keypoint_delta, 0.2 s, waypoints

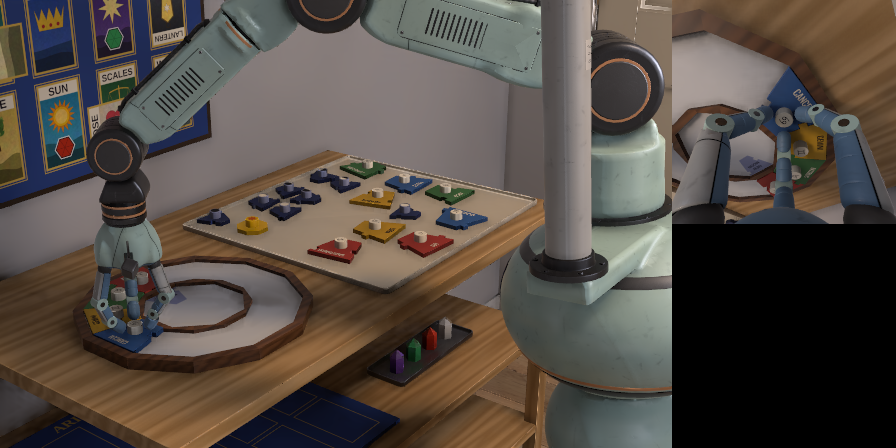R -294 666 1302, 0 100 0, -96 0 29, 30, tips 0 -23 146, 20 12 146, -20 11 146. Base. Camera 707, 0 37 93, 100 1 0

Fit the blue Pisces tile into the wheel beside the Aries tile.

R505487509505500498496500501t500500500i500500500m499500500 B500500500
